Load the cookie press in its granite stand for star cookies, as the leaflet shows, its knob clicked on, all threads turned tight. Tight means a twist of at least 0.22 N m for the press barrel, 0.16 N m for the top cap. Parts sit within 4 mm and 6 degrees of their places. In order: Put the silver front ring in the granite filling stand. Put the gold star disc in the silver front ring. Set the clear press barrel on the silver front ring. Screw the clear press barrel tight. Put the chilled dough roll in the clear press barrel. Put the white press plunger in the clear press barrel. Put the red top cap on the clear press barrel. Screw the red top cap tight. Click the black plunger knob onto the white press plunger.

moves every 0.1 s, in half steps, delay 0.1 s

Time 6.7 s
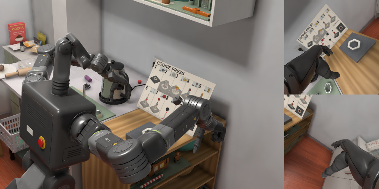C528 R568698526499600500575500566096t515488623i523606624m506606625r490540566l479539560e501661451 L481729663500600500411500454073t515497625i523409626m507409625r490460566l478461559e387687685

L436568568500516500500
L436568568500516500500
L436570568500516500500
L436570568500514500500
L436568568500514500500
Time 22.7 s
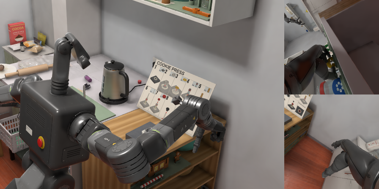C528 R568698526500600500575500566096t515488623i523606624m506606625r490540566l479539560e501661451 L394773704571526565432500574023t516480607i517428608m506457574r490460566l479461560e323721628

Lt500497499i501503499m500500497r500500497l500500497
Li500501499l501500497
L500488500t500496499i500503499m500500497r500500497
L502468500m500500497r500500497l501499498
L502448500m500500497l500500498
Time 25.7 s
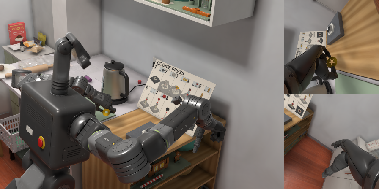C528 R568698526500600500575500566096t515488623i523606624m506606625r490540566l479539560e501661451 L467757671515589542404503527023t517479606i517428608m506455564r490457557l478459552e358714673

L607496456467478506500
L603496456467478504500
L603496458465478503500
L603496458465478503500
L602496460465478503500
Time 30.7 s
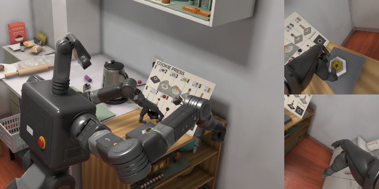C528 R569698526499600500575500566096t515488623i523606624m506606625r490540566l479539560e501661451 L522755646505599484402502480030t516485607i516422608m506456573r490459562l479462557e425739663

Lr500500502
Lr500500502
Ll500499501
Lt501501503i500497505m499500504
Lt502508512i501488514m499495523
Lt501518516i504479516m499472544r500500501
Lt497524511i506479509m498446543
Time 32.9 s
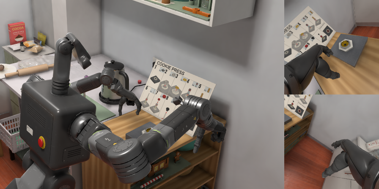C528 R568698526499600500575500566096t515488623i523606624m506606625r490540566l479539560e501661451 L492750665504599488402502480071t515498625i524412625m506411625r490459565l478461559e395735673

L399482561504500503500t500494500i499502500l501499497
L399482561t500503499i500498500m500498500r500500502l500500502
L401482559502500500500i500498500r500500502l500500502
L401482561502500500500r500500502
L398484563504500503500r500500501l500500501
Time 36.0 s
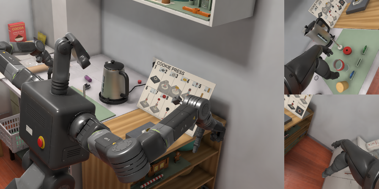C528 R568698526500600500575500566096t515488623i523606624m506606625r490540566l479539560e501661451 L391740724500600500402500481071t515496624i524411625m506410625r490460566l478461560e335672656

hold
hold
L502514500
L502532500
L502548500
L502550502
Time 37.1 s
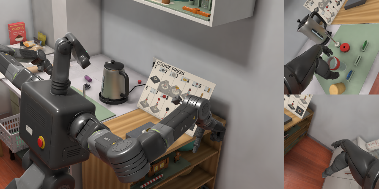C528 R568698526500600500575500566096t515488623i523606624m506606625r490540566l479539560e501661451 L392754724500600500402500481071t515496624i524411625m506410625r490460566l478461560e336677659

hold
Lt500494500i500505500m500505500
hold
Lt500494500i500505500m500505500
Lt500495500i500505500m500505500
Lt500495500i500505500m500505500
Lt500496500i500505500m500505500
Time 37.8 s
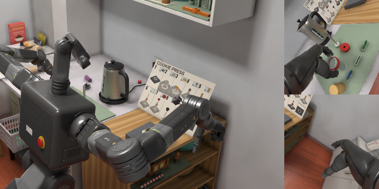C528 R568698526500600500575500566096t515488623i523606624m506606625r490540566l479539560e501661451 L392754724500600500402500481058t515489624i524417625m506416625r490460566l478461560e336677659

Lt500496500i500505500m500505500
L502500500t500496500i500505500m500505500
Lt500496500i500505500m500505500
Lt500501500i500499500m500505500
Lt500494499i500502499m500502499
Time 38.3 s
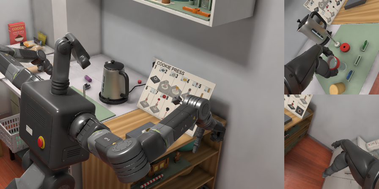C528 R568698526500600500575500566096t515488623i523606624m506606625r490540566l479539560e501661451 L392754724500600500402500481047t515486624i524424626m506424625r490460566l478461560e336677659

Lt501482498i499508499m500506498r500500498l501500498
Lt502471494i499513498m500511497r500500497
Lt502471493i499514497m500513496l501500497
Lt502471493i499516497m500515496r500500497
Lr500500497l500500498e496508497
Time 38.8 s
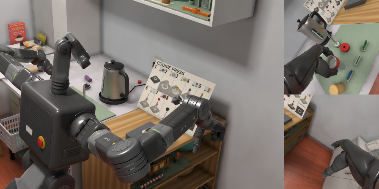C528 R568698526500600500575500566096t515488623i523606624m506606625r490540566l479539560e501661451 L392754724500600500402500481043t515483624i524424625m506425625r491460563l479461557e336677659

Li498516497l500500498e493516495
Lt502470492r499500497l500500498e491524495
Le491524495
Lr500499497l500499498e492526497
hold
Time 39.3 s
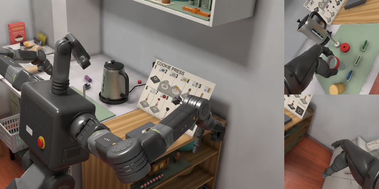C528 R568698526500600500575500566096t515488623i523606624m506606625r490540566l479539560e501661451 L392754724500600500402500481043t515483624i524425625m506425625r490460559l479461554e335681658

Le494522497
Lr499499499l500499498e493524495
L502498500
Le495522495
Lr500499499l500499499
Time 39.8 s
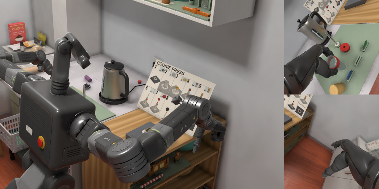C528 R568698526500600500575500566096t515488623i523606624m506606625r490540566l479539560e501661451 L392754724500600500402500481043t515483624i524425625m506425625r490458557l478459551e333686657

Le495524495
Le495526495
hold
Le496524497
L502496500
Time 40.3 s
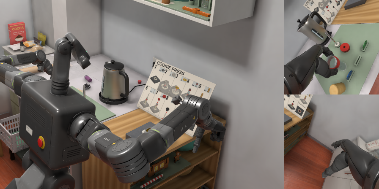C528 R568698526500600500575500566096t515488623i523606624m506606625r490540566l479539560e501661451 L392754724500600500402500480043t515483624i524425625m506425625r490458556l478458550e332691656

L502478500e496520497
L505458497
L528440484
L555440467
L581446453
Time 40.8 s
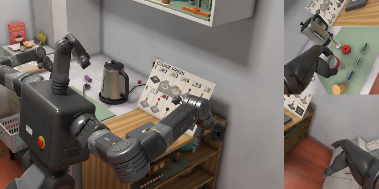C528 R568697526500600500575500566096t515488623i523606624m506606625r490540566l479539560e501661451 L394747723500600500402500480043t515483624i524425625m506425625r490458556l478458550e331694655

L595454444t503471493r500499500
L601458439
L601460439
L602460437
L601460439498498500500
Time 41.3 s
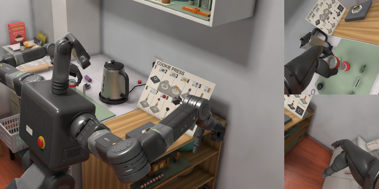C528 R568698526500600500575500566096t515488623i523606624m506606625r490540566l479539560e501661451 L416736710500600500402500481043t516483624i524425625m506425625r490457556l478458550e334692658

L601460439500490500500
L601460439500482500500
L601460439500470498500
L602460437498460498500
L601460439498448500500e587478560
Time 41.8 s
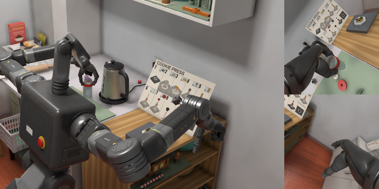C528 R568698526500600500575500566096t515488623i523606624m506606625r490540566l479539560e501661451 L440726695500600500405500470043t516483624i524425625m506425625r490457556l478458550e344690668

L601460439500438500500e610464564
L601458439500428500500
L599460439500424500500
L599460441500424498500e679432535
L599464441500422498500e692428512
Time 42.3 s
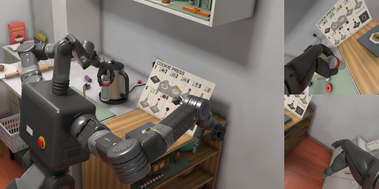C528 R568698526500600500575500566096t515488623i523606624m506606625r490540566l479539560e501661451 L464717681500600500432499427043t516483624i524425625m506425625r490457556l478458550e372682682

L597474441500422500500e693430490
L593488440500424500500e680434466
L591502442500424500500e667426444
L589516444500424500500e660426421
L584536447500424500500e648442409
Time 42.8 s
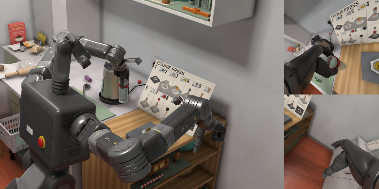C528 R569698526500600500575500566096t515488623i523606624m506606625r490540566l479539560e501660451 L491713665500600500496500400043t516483624i524425625m506425625r490457556l478458550e423661675

L582548451500424500500e641468402
L579560452500424498500e632506407
Re500498500 L577566452502426498500e625554416
L575570452500428498500e616584421
L573570454500430498500e604608421
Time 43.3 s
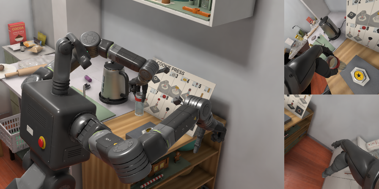C528 R569698526500600500575500566096t515488623i523606624m506606625r490540566l479539560e501660451 L509725654500600500551500414043t516483624i524425625m506425625r490457556l478458550e450661657

L558554464500444498500e577586426
L538540473500458500500e552556432
L520518489500478498500
L506506497500492498500
hold
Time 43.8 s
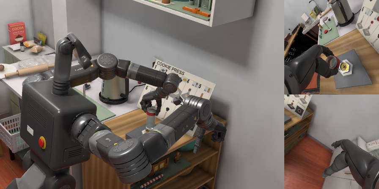C528 R569698526499600500575500566096t515488623i523606624m506606625r490540566l479539560e501660451 L522737646499600500583501444043t516483624i524425625m506425625r490457556l478458550e467678641

hold
hold
hold
hold
L494496499
L492496499
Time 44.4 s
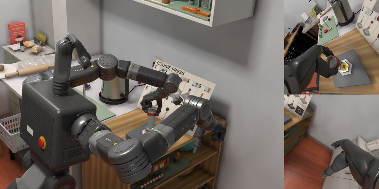C528 R569698526499600500575500566096t515488623i523606624m506606625r490540566l479539560e501660451 L522737646500600500583500444043t516483624i524425625m506425625r490457556l478458550e467678641

hold
hold
hold
L498504500
L500512500502500500500
L500518500
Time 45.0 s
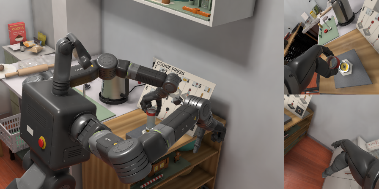C528 R569698526499600500575500566096t515488623i523606624m506606625r490540566l479539560e501660451 L522738646500600500583500444043t516483624i524425625m506425625r490457556l478458550e467678642

L498518498
L498516500
L496514499502502500500e504522501
L496508501502520500500e496518514
L496506499500544500500e488516531
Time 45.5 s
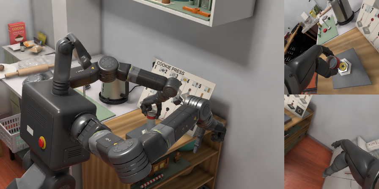C528 R569698526499600500575500566096t515488623i523606624m506606625r490540566l479539560e501660451 L522742646499600502583501444043t516483624i524425625m506425625r490457556l478458550e468681641

L496504501498576500500e470512554
L498504502498602500500
L498504502500618500500t500470492m500513496e448470568
L498504502500624500500
L498504502500624502500
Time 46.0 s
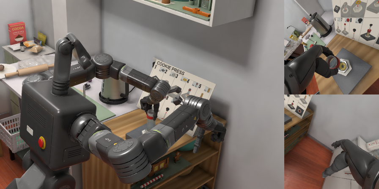C528 R568698526499600500575500566096t515488623i523606624m506606625r490540566l479539560e501660451 L522742646501600502533501405043t516483624i524425625m506426625r490457556l478458550e460681654

L498504502500624502500
L498502502500622500500
L498502500498622500500
L498502500498622500500e411508562
L498502500498622500500
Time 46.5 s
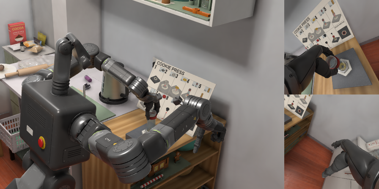C528 R568698526499600500575500566096t515488623i523606624m506606625r490540566l479539560e501660451 L522742646501600501436501423043t515483624i524425625m506425625r490457556l478458550e441677670

L496502499500610498500e437508536
L496502499498596498500
L496502499498586500500
L498502500498582500500
L498502500498580500500
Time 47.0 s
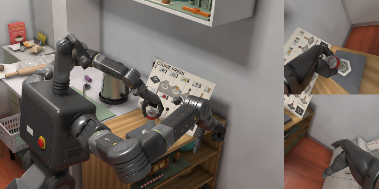C528 R568698526499600500575500566096t515488623i523606624m506606625r490540566l479539560e501661451 L523742646501600499400501500043t515483624i524425625m506425625r490457556l478458550e427679679

L498502502498578500500e506534501
L498502500498582500500
L498500498500588500500
L496500497498594500500
L496500497498606500500t503470492e574538458
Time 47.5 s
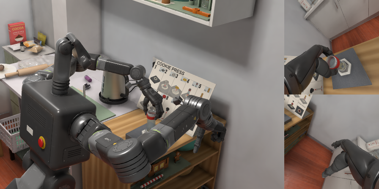C528 R568698526500600500575500566096t515488623i523606624m506606625r490540566l479539560e501661451 L523742646500600499421501562043t515483624i524425625m506425625r490457556l478458550e430689678

L498500498498616500500
L499500496500624500500
L497500495500616500500
L497498495500594500500
L494498497500564502500
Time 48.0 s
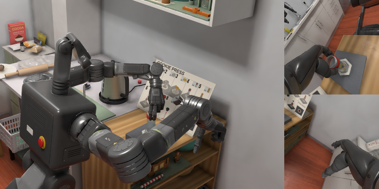C528 R569698526499600500575501566096t515488623i523606624m506606625r490540566l479539560e501660451 L523742646500600499511501599043t516483624i524425625m506425625r490457556l478458550e456694659

L494498499500534502500
hold
L496498499
hold
Lt501473494i498514497m499512497
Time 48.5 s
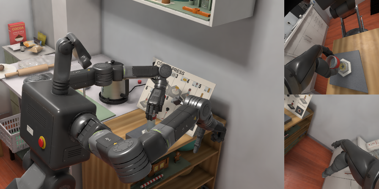C528 R568698526499600500575500566096t515488623i523606624m506606625r490540566l479539560e501660451 L523742646499600499532501595043t516483624i524425625m506425625r490457556l478458550e461693653

Lt500488498i499507499m500506499
L498500500t500501500i501500500m501500500
Li500499500m501499500
Lt500501500i500498500m500498500
Lt500501500i500497500m500497500
Lt500503500i500496500m500496500
L496498499500486500500t500506500i500493500m500493500r500502503l501502504e485496522
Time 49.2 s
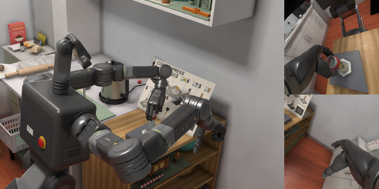C528 R569698526499600500575500566096t515488623i523606624m506606625r490540566l479539560e501660451 L523743646498600499532501595049t516487624i524422625m507423626r490457556l478458550e461694653

L496498499500466500500t499505500i500495500r500501503l501503504
L497498504500436498500t499502500r500502506l500501504
L497496504500408498500t499499500r500501503l500501502
L496496501500390498500l500500502e392500592
L496496499498384498500r500500502
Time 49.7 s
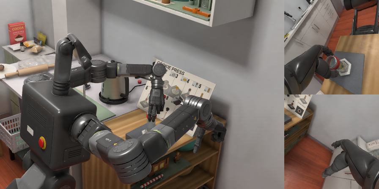C528 R569698526499600500575500566096t515488623i523606624m506606625r490540566l479539560e501661451 L523743646499600500486500599060t515491624i524416625m507416626r490459562l478461555e444694670

L498496500498388498500l501500502e405474560
L498496500498394498500r500500502e424456542
L498496500498404498500r500500502l500500502e442436526
L498496500498416498500r500500502l500500502
L498498502498424498500
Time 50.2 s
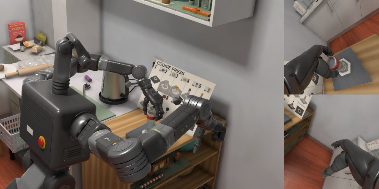C528 R569698526499600500575500566096t515488623i523606624m506606625r490540566l479539560e501660451 L523743646500600499419500558059t515490625i524416625m507416626r490459564l479461558e429686678

L498496502500428498500r500501501
L496498499500428500500
L496496497500428500500e511484491
L498498500500424500500e512524500
L498498502500414498500
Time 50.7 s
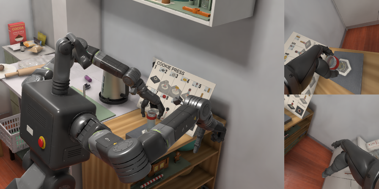C528 R569698526499600500575500566096t515488623i523606624m506606625r490540566l479539560e501660451 L522743646501600499400501500059t515490625i524416625m507416626r490460566l478461559e428674677

L498498502500402500500
L500496500500392500500
L498496498502384500500e586496445
L498498498502384500500
L496496497502384500500e586500431
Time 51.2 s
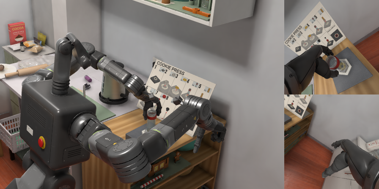C528 R569698526499600500575500566096t515488623i523606624m506606625r490540566l479539560e501660451 L522743646502600500432501427059t515490625i524416625m507416626r490460566l478461559e440677672

L496498499500386502500e583500425
L496498499500384502500
L498498498500384502500
L496498497500386502500
L496498497500404502500
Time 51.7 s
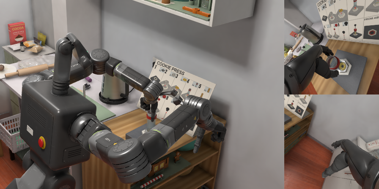C528 R569698526500600500575500566096t515488623i523606624m506606625r490540566l479539560e501660451 L522742646501600501522501402059t515490625i524416625m507416626r490460566l478461559e458680656

L496498499500428500500e533516454
L496498499500460500500
L498496500500484500500
hold
L498500500500500500500
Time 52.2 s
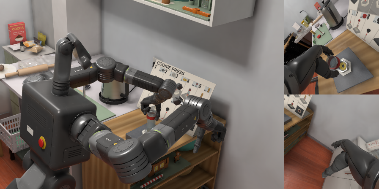C528 R569698526499600500575500566096t515488623i523606624m506606625r490540566l479539560e501660451 L522742646500600501569501427059t515490625i524416625m507416626r490460566l478461559e465684646

hold
Lt500496500i500504500m500505500
Lt500495500i500505500
Li500505500m500505500
Lt500496500i500505500m500506500
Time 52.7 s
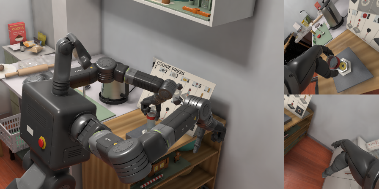C528 R569698526499600500575500566096t515488623i523606624m506606625r490540566l479539560e501660451 L522742646500600501569501427053t515488625i524419626m507420626r490460566l478461559e465684646

Lt500496500i500505500m500506500
Lt500496500i500502500m500506500
Li499502499m500502499
Lt501485498i499507499m500506498r500499498l500500499
Lt502474494i499512498m499511496r500500497l501500497
Lt502471493i499514498m499513496r500500497
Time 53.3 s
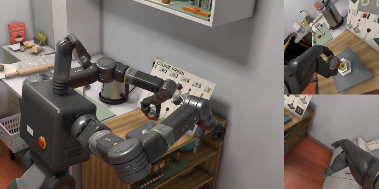C528 R569698526499600500575500566096t515488623i523606624m506606625r490540566l479539560e501660451 L522742646500600501569501427044t515484625i524424625m507425625r490460565l478461559e465684646

L496496499500508500500t502470492i498516497m499515495r500500497l501499497
L496496501500526500500t502471493i498517497r500500497
L496498501500552500500r500500497l500500498
L498498502500584500500r500500497l500500498
L498498502500606500500
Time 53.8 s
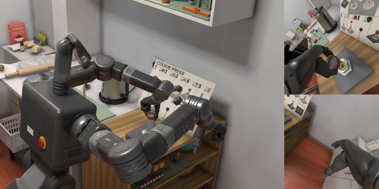C528 R569698526499600500575500566096t515488623i523606624m506606625r490540566l479539560e501660451 L522743646500600502550502413043t515483625i524424625m506426625r490460560l479460554e463683649

L498498502500618500500t502471492r500499497l500499498e438468568
L498498502498620500500
L498498502498618500500
L498498502500620500500r499499499l500499499
L498500500500618498500
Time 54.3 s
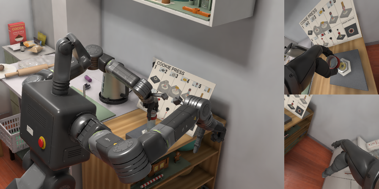C528 R568698526499600500575500566096t515488623i523606624m506606625r490540566l479539560e501661451 L522743646501600501447501415043t515483624i524424625m505426625r490459557l478459552e444677668

L498500500498618498500e413504557
L498500500498612500500r500498499
L498500500498606500500
L498500500498594500500
L500500502498582500500
